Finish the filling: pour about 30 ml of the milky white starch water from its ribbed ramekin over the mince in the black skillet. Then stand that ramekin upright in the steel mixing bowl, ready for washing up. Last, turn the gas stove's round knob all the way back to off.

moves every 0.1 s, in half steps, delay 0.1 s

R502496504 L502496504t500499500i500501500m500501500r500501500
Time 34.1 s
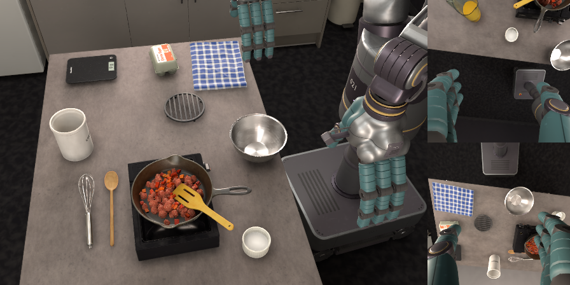C549 R528710548500600500527500404202t500381732i537616735m500616735r463616735e604600629 L587714408500600500472500596201t500620732i537383734m500383734r463383734e668600481

R500498519 L491506504500504500500t500494500i500506500m500506500r500506500
R498498541 L472520506500508500500t500488500i500512500m500512500r500512500
R493498571 L450540509500514500500t500489500i500512500m500512500r500512500
R489496592 L432554511498518499500t500491500i500511500m500511500r500511500
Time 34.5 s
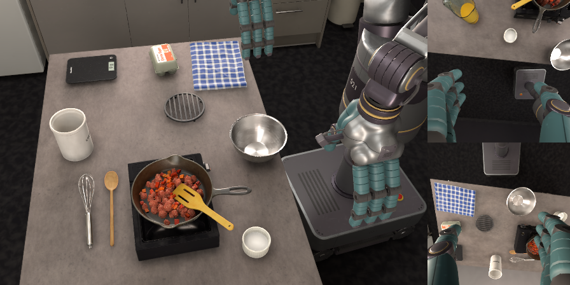C549 R527710553500600501528501404202t500381732i537616735m500616735r463616735e604600631 L583717408500600501476499597189t500610732i537393735m500393735r463393735e666601480

R489496609 L422564512497520501500t500493500i500511500m500511500r500511500
R488496613 L416568514499522502500t500494500i500511500m500511500r500511500
R488496613 L417572512499524502500t500494500i500511500m500511500r500511500
R489496609 L415572511498524503500t500493500i500511500m500511500r500511500
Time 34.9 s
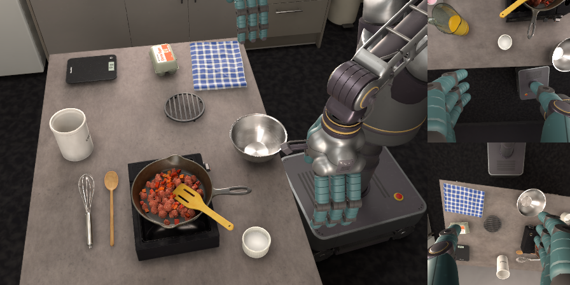C549 R524710574500600500528500404202t500381732i537616735m500616735r463616735e610597642 L567731410501600501491499600166t500602733i537407735m500407735r463407735e652609476

R489496600 L414572510498522503500t500492500i500511500m500511500r500511500
R492498587 L416570509498522503500t500491499i500511500m500511500r500511500
R493498571 L423576510498522503500t500491499i500512500m500512500r500512500
R497498554 L433584510497518505500t500490499i500511500m500511500r500511500
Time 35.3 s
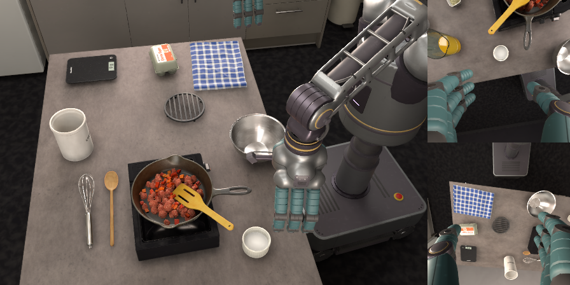C549 R522710593500600499528499404202t500381732i537616735m500616735r463616735e615596652 L550746411502600501507498600142t500592732i537421735m500421735r463421735e636620472

R497496536 L451596507497514505500t500490500i500505500m500505500r500505500
L471604505t500489500i500504500m500504500r500504500
R502496504 L487606501t500489500
L497604501498500503500t500499500i500501500m500501500r500501500
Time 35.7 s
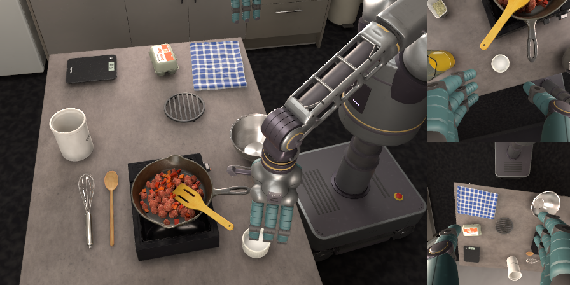C549 R521710599500600500527500404202t500381732i537616735m500616735r463616735e617596654 L541766412502600501516499599122t500580732i537429735m500429735r463429735e625632469

L503594499t500494500i500505500m500505500r500505500
L505582503t500498500i500501500m500501500r500501500
R502498504 L505566503498500503500t500495500
R502498504 L502550504t500495500i500501500m500501500r500501500
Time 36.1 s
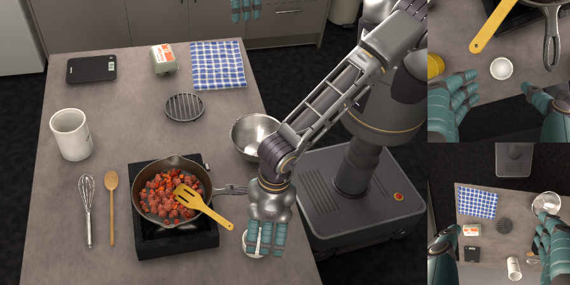C549 R521710598500600500527500404202t500381732i537616735m500616735r463616735e616596654 L540786412501600501516499599115t500575732i537432735m500432735r463432735e620641466

L501530503t500488500i500505500m500505500r500505500
Lt500499500i500499500m500499500r500499500
hold
L503494502t500504500
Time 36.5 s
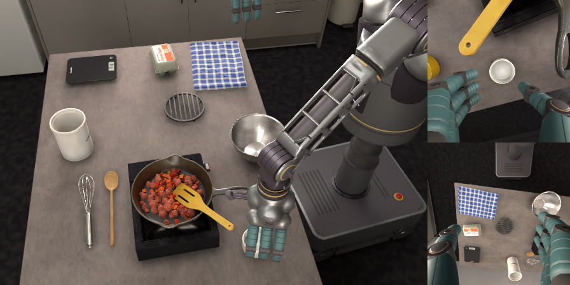C549 R521710598500600500527500404202t500381732i537616735m500616735r463616735e616596654 L540792412501600500516500599107t500569732i537433735m500433735r463433735e618644465

hold
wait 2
R502496504 L502494504
R504494505 L503492507
hold
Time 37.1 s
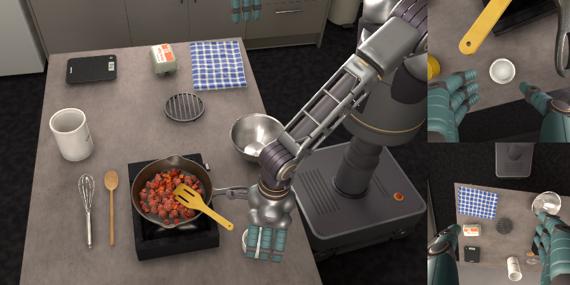C549 R521710598500600500527500404202t500381732i537616735m500616735r463616735e616596654 L541792412500600500516500599111t500572732i537431735m500431735r463431735e618644465

hold
R502498504 L502494501
hold
L501498503
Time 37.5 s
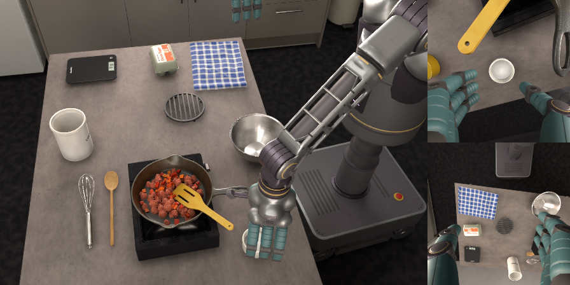C549 R521709599500600500527500404202t500381732i537616735m500616735r463616735e617595654 L541791412500600500516500599112t500572732i537431735m500431735r463431735e618643465

L493510507
L483524513500498500500
L475538517
L475546517499498502500
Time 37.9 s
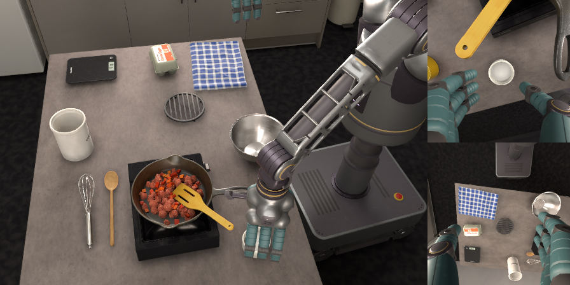C549 R522709599500600500527500404202t500381732i537616735m500616735r463616735e617595654 L539794413500600500516500599112t500572732i537431735m500431735r463431735e617645465

L483544513499498502500
L493538507
L501528503
L503520502
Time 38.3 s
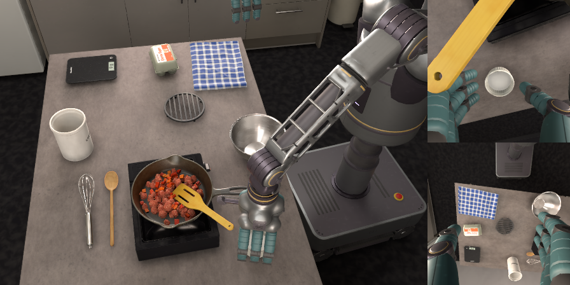C549 R521710599500600500527500404202t500381732i537616735m500616735r463616735e617595654 L535803415501600501514499599112t500572732i537431735m500431735r463431735e612652466

L503510502
hold
hold
hold
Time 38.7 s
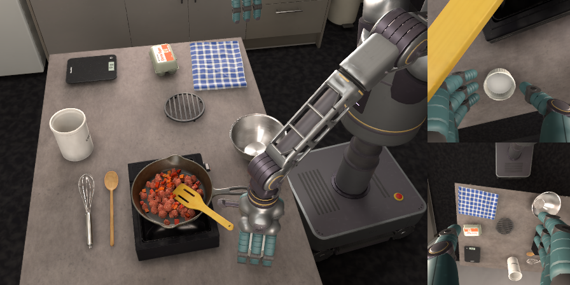C549 R521709599500600500527500404202t500381732i537616735m500616735r463616735e617595654 L535807415500600500514500599112t500572732i537431735m500431735r463431735e611654465

hold
L501496503t500498500i500502500m500502500r500502500
Lt500495500i500505500m500505500r500505500
hold
Lt500495500i500505500m500505500r500505500
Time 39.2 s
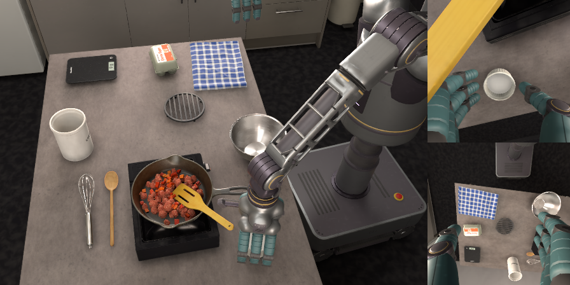C549 R521709599500600500527500404202t500381732i537616735m500616735r463616735e617595654 L535807415500600500514500599106t500569732i537434735m500434735r463434735e611654465

Lt500495500i500505500m500505500r500505500
Lt500495500i500505500m500505500r500505500
Lt500495500i500505500m500505500r500505500
Lt500495500i500505500m500505500r500505500
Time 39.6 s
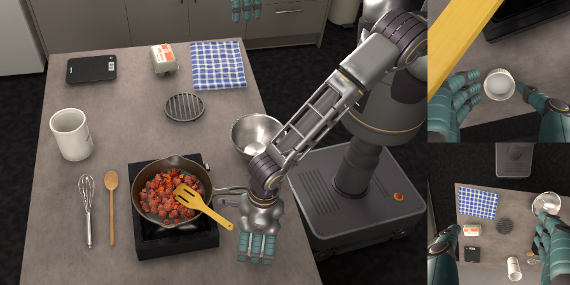C549 R521709599500600500527500404202t500381732i537616735m500616735r463616735e617595654 L535807415500600500514500599095t500564732i537440735m500440735r463440735e611654465

Lt500495500i500505500m500505500r500505500
Lt500495500i500505500m500505500r500505500
Lt500495500i500505500m500505500r500505500
Lt500500499i500505500m500501500r500505500
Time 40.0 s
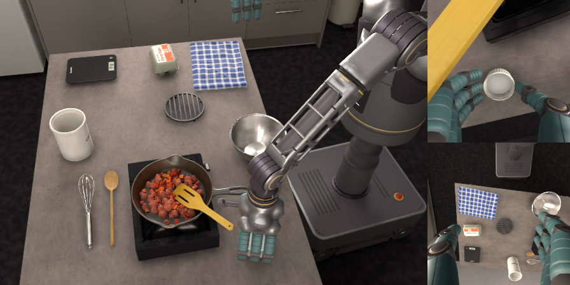C549 R521709599500600500527500404202t500381732i537616735m500616735r463616735e617595654 L535807415500600500514500599086t500559732i537446735m500445735r463446735e611654465

Lt500501500i500505500r500505500
Li500505500r500505500
Li500506500r500506500
Li500506500r500506500
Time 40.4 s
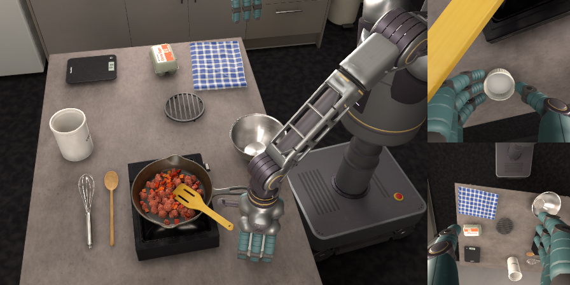C549 R521709599500600500527500404202t500381732i537616735m500616735r463616735e617595654 L535807415500600500514500599087t500560732i537452735m500445735r463452735e611654465

Li500506500r500506500
Li500506500r500506500
Li500506500r500506500
Li500506500r500501500
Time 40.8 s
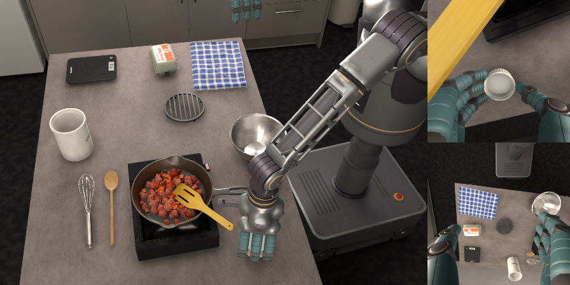C549 R521709599500600500527500404202t500381732i537616735m500616735r463616735e617595654 L535807415500600500514500599087t500560732i537459735m500445735r463458735e611654465

Li500506500
Li500506500
Li500501500r500502500
Lt500490498i500504498m500505499r500506498
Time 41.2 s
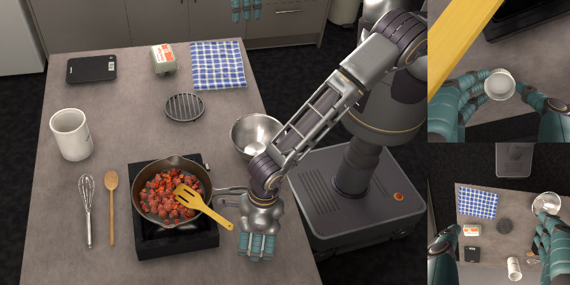C549 R521709599500600500527500404202t500381732i537616735m500616735r463616735e617595654 L535807415500600500514500599087t500561732i537465735m500445735r463458735e611654465

Lt500480496i500508497m500510498r500511497
Lt500473494i500513496m500513498r500514496
hold
Lt500474495i500513497m500513498r500515497
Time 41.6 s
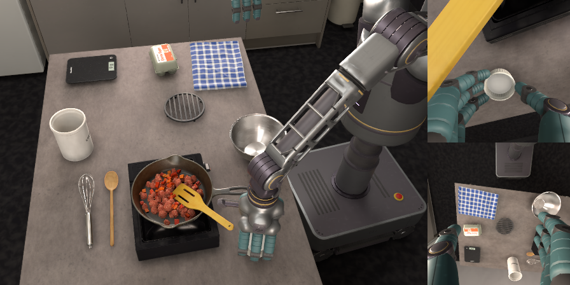C549 R521709599500600500527500404202t500381732i537616735m500616735r463616735e617595654 L535807415500600500514500599082t500558731i537466734m500447734r463460734e611654465

hold
L501496503
hold
L503482502
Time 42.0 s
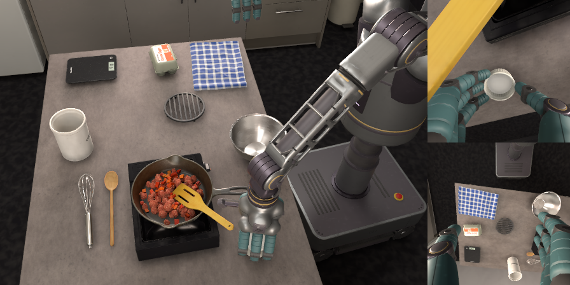C549 R521709599500600500527500404202t500381732i537616735m500616735r463616735e617595654 L535807415500600500514500599082t500558731i537466734m500448734r463460735e611654465

L508460498e510486499
L518430490497500501500e524464499
L533408481
L539394479500500500500
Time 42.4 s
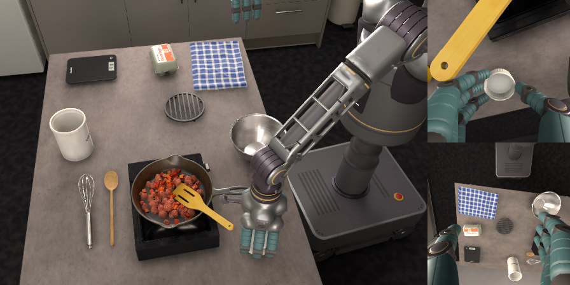C549 R521710598500600500527500404202t500381732i537616735m500616735r463616735e617595654 L537799414500600499514501599082t500558731i537466734m500448734r463460735e614649465

L531384484
L516380493
L506378499
L502378501
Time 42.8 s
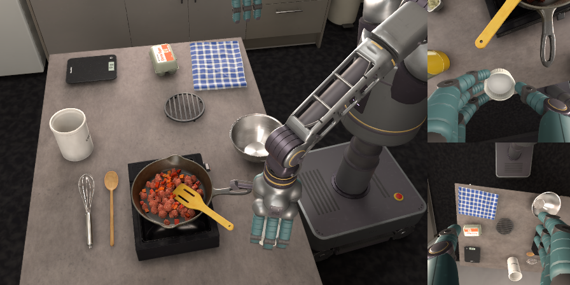C549 R522709599500600500527500404202t500381732i537616735m500616735r463616735e617595654 L542776411499600499514501599082t500558731i537466734m500448734r463460735e624636467

L501376503
L496384507501506498500
L486402515499516497500
L472436522499526494500
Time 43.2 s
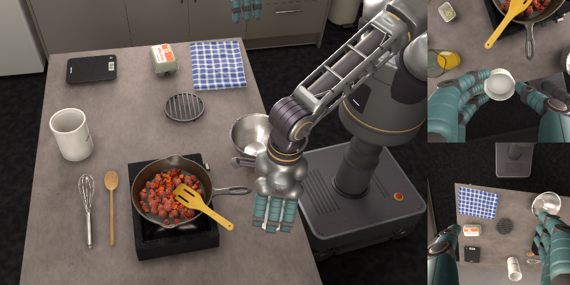C549 R521709599500600500527500404202t500381732i537616735m500616735r463616735e616595654 L542754411499600499517501599082t500558731i537466734m500448734r463460735e629627471

L460470529499534494500
L457494532499540494500
L458500533498540496500
L460498534497540498500
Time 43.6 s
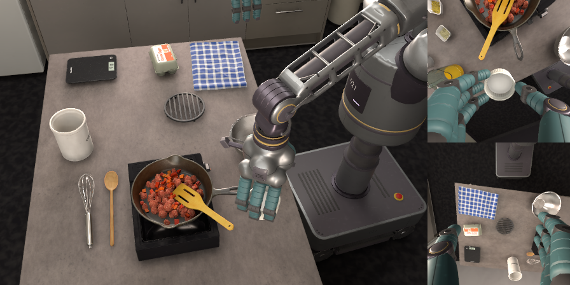C549 R521710599500600500527500404202t500381732i537616735m500616735r463616735e617595654 L534748416502600498540501591082t500558731i537466734m500448734r463460735e626628473

L461496532497540498500
L460496534497540498500
L459496531497540498500
L458496533498540499500
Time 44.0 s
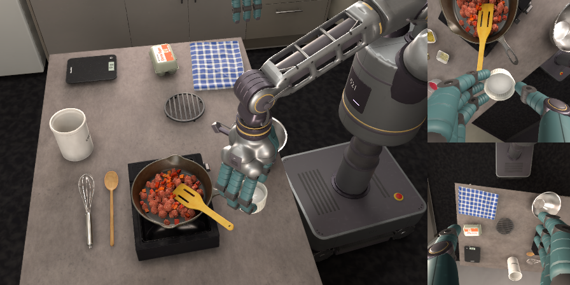C549 R522709599500600500527500404202t500381732i537616735m500616735r463616735e617595654 L525749422503600495565502576082t500558731i537466734m500448734r463460735e620631475

L458496533498540499500
L461498532496540500500
L461496532496540500500
L463498533496538500500
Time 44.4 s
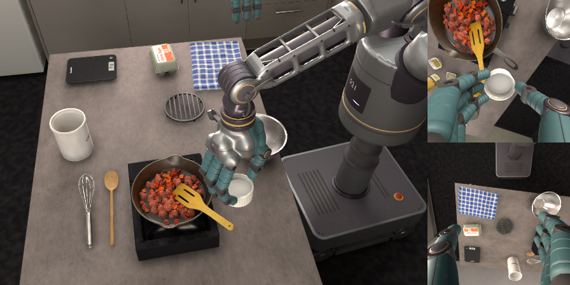C549 R521709599500600500527500404202t500381732i537616735m500616735r463616735e617595654 L518749427503600493582502558082t500558731i537466734m500448734r463460735e615634477

L461496532496538502500
L461498532496540502500
L461496532496540502500
L461498532496540500500
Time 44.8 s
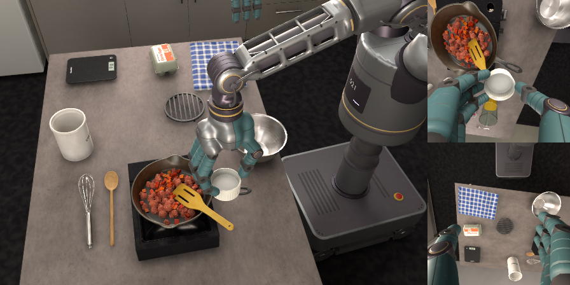C549 R521709599500600500527500404202t500381732i537616735m500616735r463616735e617595654 L509750433501599490595503532082t500558731i537466734m500448734r463460735e612637479

L461496532494540501500
L461498532496540502500
L461496532496538502500
L462496530496538502500
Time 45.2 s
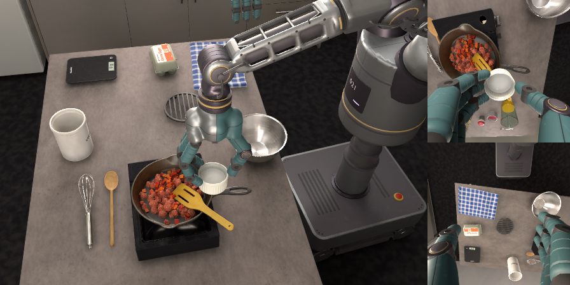C549 R521710599500600500527500404202t500381732i537616735m500616735r463616735e617595654 L499750440497599488600503500082t500558731i537466734m500448734r463460735e608639482

L462496530496540502500
L462498530496540502500
L462496530496540502500
L461496532498540503500
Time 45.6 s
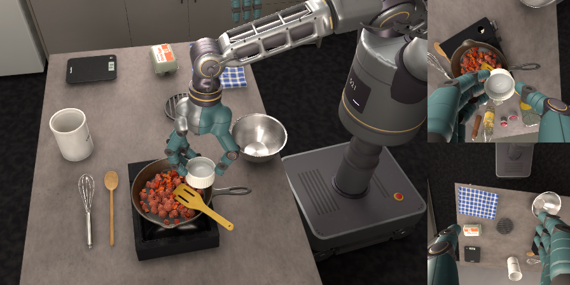C549 R521709599500600500527500404202t500381732i537616735m500616735r463616735e617595654 L491751446493599486596503472082t500558731i537466734m500448734r463460735e605642484

L462496530497540505500
L463498529497538505500
L462498530497538505500
L462496530498540503500
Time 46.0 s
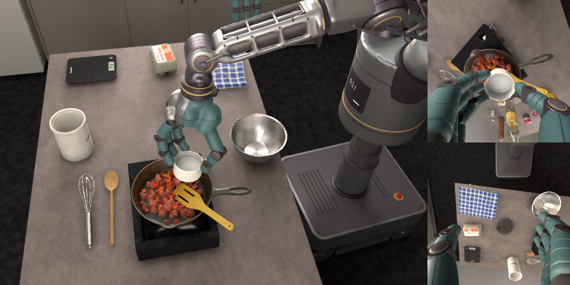C549 R521709599500600500527500404202t500381732i537616735m500616735r463616735e617595654 L483751452488598487584504446082t500558731i537466734m500448734r463460735e602645485

L462496530498540503500
L461502525497538505500
L454512521496536510500
L453528511494528513500
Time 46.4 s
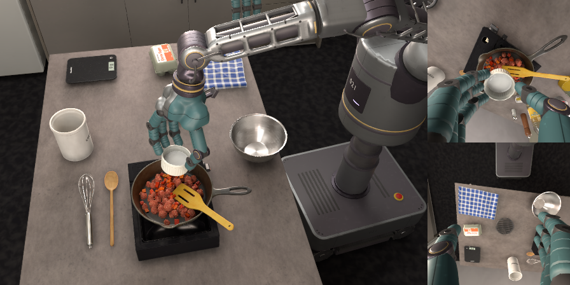C549 R521709599500600500527500404202t500381732i537616735m500616735r463616735e617595654 L474752457483598489566503425082t500558731i537466734m500448734r463460735e599649486

L454542497491514518500
L462546488493504519500e497522486
L471540486494500517500
L483522489496498514500
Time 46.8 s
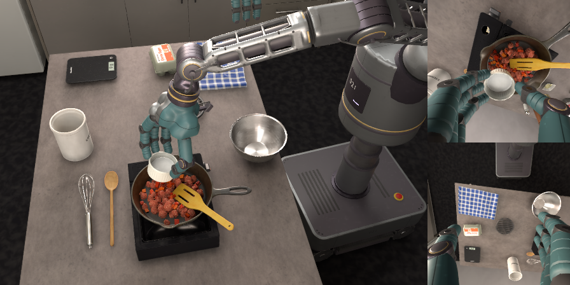C549 R521710599500600500527500404202t500381732i537616735m500616735r463616735e617595654 L464761457473595487557505418082t500558731i537466734m500448734r463460735e597654485

L495506497
hold
hold
hold
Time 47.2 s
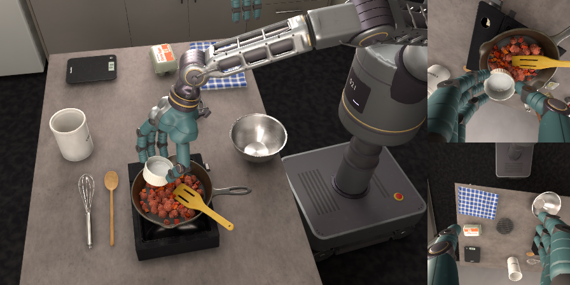C549 R521709599500600500527500404202t500381732i537616735m500616735r463616735e617595654 L462763456469594485558507419082t500558731i537466734m500448734r463460735e597654484

hold
hold
L503496499
hold
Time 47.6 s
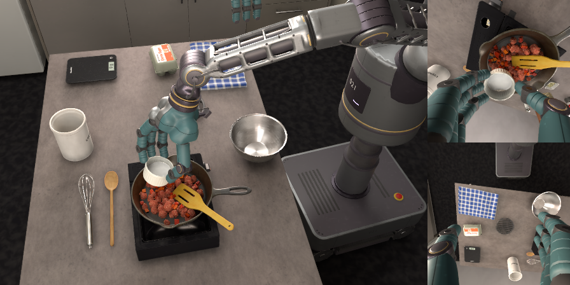C549 R521710599500600500527500404202t500381732i537616735m500616735r463616735e617595654 L462764456468594486558507419082t500558731i537466734m500448734r463460735e598654484

hold
L504494500
hold
hold
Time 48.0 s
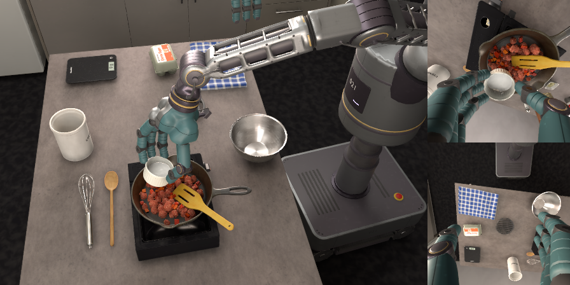C549 R521710599500600500527500404202t500381732i537616735m500616735r463616735e617595654 L462764455468594486558507419082t500558731i537466734m500448734r463460735e598654484

hold
hold
hold
hold
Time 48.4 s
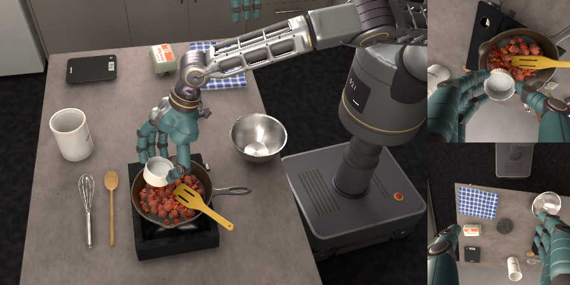C549 R521709599500600500527500404202t500381732i537616735m500616735r463616735e617595654 L462764455468594486558507419082t500558731i537466734m500448734r463460735e598654484

hold
hold
hold
hold
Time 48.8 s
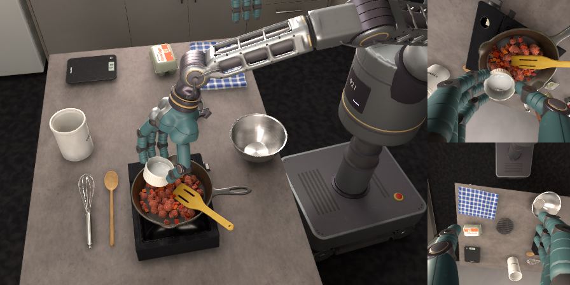C549 R521709599500600500527500404202t500381732i537616735m500616735r463616735e617595654 L462764455468594486558507419082t500558731i537466734m500448734r463460735e598654484

hold
hold
hold
hold
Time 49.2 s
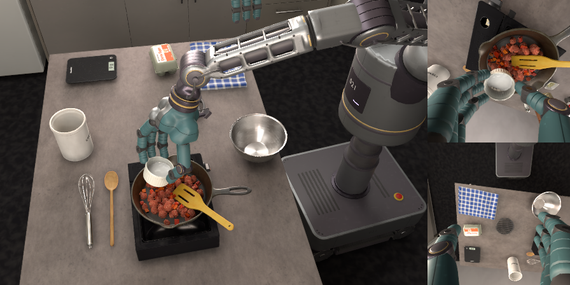C549 R521709599500600500527500404202t500381732i537616735m500616735r463616735e617595654 L462764455468594486558507419082t500558731i537466734m500448734r463460735e598654484

hold
hold
hold
hold
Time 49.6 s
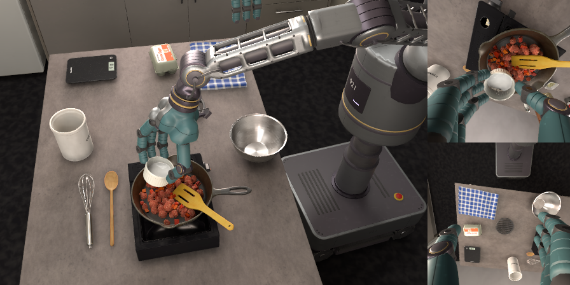C549 R521710599500600500527500404202t500381732i537616735m500616735r463616735e617595654 L462764455468594486558507419082t500558731i537466734m500448734r463460735e598654484

hold
hold
hold
hold
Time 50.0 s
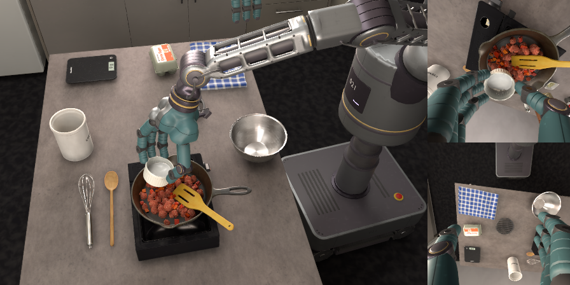C549 R521709599500600500527500404202t500381732i537616735m500616735r463616735e617595654 L462764455468594486558507419082t500558731i537466734m500448734r463460735e598654484

hold
hold
hold
hold
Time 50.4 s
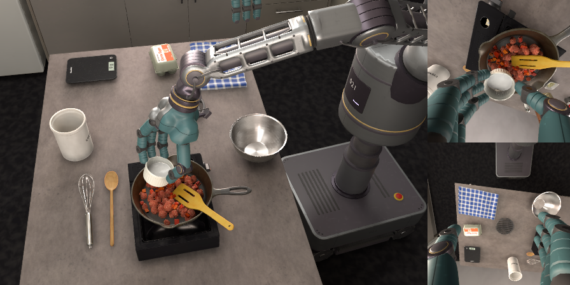C549 R521709599500600500527500404202t500381732i537616735m500616735r463616735e617595654 L462764455468594486558507419082t500558731i537466734m500448734r463460735e598654484

hold
hold
hold
hold
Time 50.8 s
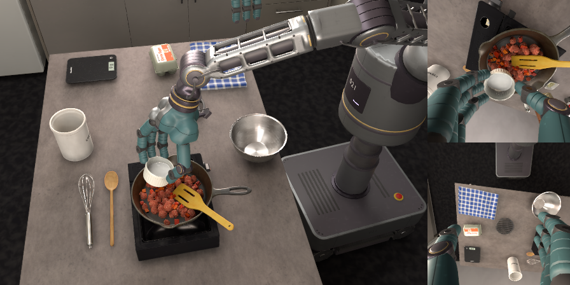C549 R521709599500600500527500404202t500381732i537616735m500616735r463616735e617595654 L462764455468594486558507419082t500558731i537466734m500448734r463460735e598654484

hold
hold
hold
hold
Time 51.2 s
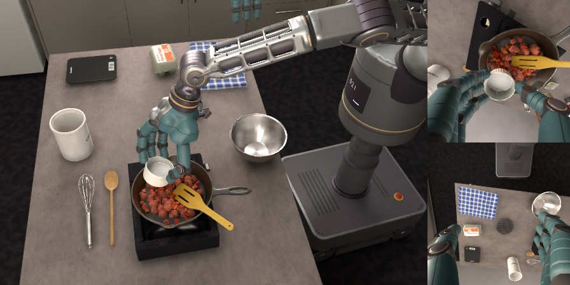C549 R521709599500600500527500404202t500381732i537616735m500616735r463616735e617595654 L462764455468594486558507419082t500558731i537466734m500448734r463460735e598654484

hold
hold
hold
hold
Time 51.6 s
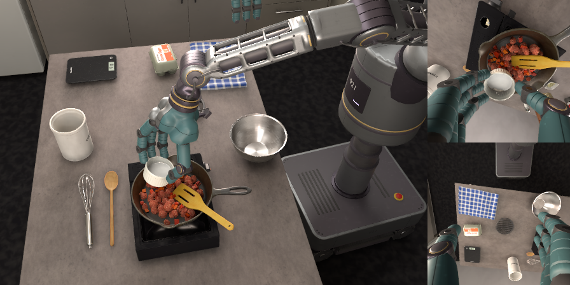C549 R521709599500600500527500404202t500381732i537616735m500616735r463616735e617595654 L462764455468594486558507419082t500558731i537466734m500448734r463460735e598654484

L499496497498502503500
L493498493499502506500
L487500487496502510500
L483502482494500513500
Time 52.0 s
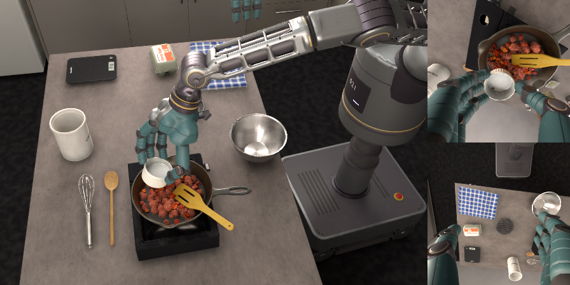C549 R521709599500600500527500404202t500381732i537616735m500616735r463616735e617595654 L461764454466593485557508418082t500558731i537466734m500448734r463460735e598654483

L479502480493500515500
L481502481495500516500
L485500483495500516500
L488502485494500513500
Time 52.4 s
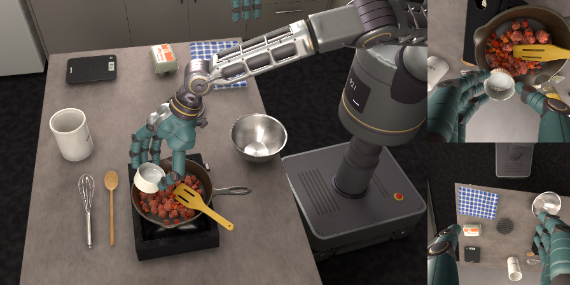C549 R521710599500600500527500404202t500381732i537616735m500616735r463616735e617595654 L456766450458589482556510418082t500558731i537466734m500448734r463460735e599654482

L494500491495500511500
L498498499496500510500
L503496499496500507500
L503492502497500505500
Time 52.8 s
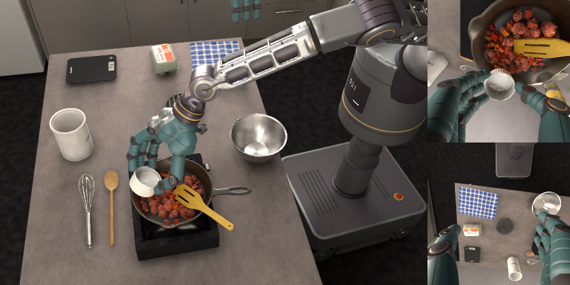C549 R521710599500600500527500404202t500381732i537616735m500616735r463616735e617595654 L454767448452585479555511418082t500558731i537466734m500448734r463460735e600652482

L506492501497500505500
L506496501
L506496501498500503500
L505496503498500503500
